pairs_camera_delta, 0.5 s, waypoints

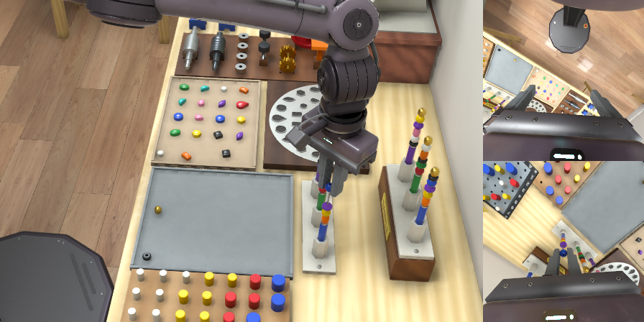R 141 36 1044, -2 72 69, -70 -50 51, 14. L -287 -400 1146, -2 72 69, -42 -63 65, 110. Base. Camera 922, 2 -72 -69

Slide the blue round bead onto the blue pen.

R: position x=-1 y=+18 z=+17 grip=-4 | L: position x=+0 y=+0 z=+0 | base forward=+0 left=+0 turn_left=+0.0
